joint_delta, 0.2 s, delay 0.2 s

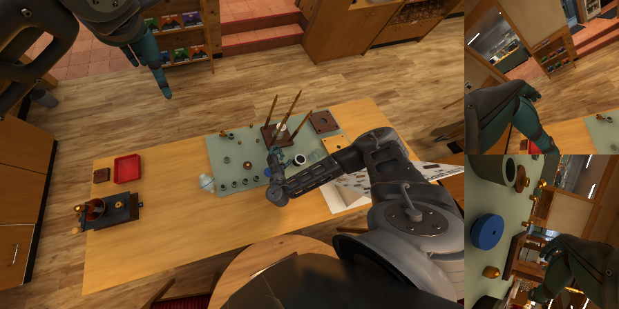R joints 39 59 -108 120 -34 -115 57, 331 -389 112, 18 -94 -30, 98 15 13, 68, tips 15 5 124, 23 88 125, 7 88 125, -10 40 66. L joints 110 14 -77 89 73 -98 72, 531 -39 564, 0 0 -100, -100 0 0, 96, tips 15 12 123, 21 -106 124, 4 -106 125, -13 -107 122. Torso joints 497. Head -31 67. Camera 210 -30 797, 33 -20 -92, -52 -86 0

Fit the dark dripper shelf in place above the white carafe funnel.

R222561759525448489592500t500500500i500500500m500500500r500500499 L500500500499500500500500
